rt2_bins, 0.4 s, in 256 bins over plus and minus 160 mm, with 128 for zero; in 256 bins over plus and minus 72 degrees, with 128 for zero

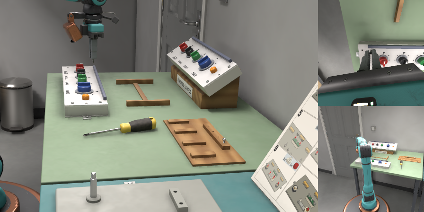R 351 388 93, 0 0 -100, 54 -84 0, 8. Base. Camera 774 -1249 448, -10 95 -31, 99 11 4

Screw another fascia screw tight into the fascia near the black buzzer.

0 116 141 119 128 128 138 255 128 128 128
